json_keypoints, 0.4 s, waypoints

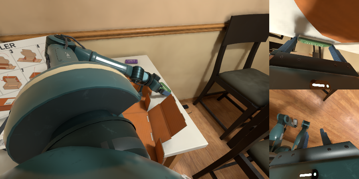R 321 -212 97, 0 0 -100, 50 -87 0, 40. L 435 452 16, 77 -5 -64, 6 100 0, 110. Base. Head 63 41. Camera 67 75 443, 34 67 -66, 89 -45 0
{"right": {"points": [320.8, -211.5, 217.5, 305.5, -185.7, 97.4, 335.6, -238.0, 97.5]}, "left": {"points": [342.9, 457.6, 92.6, 439.1, 516.6, 16.0, 431.6, 387.3, 16.5]}, "base": [0.0, 0.0, 0.000], "head": [1.100, 0.722]}

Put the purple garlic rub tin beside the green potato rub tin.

{"right": {"points": [320.7, -211.6, 217.2, 305.5, -185.9, 97.2, 335.5, -238.1, 97.3]}, "left": {"points": [343.2, 462.9, 109.0, 437.5, 525.5, 32.8, 433.4, 395.6, 31.9]}, "head": [1.098, 0.722]}
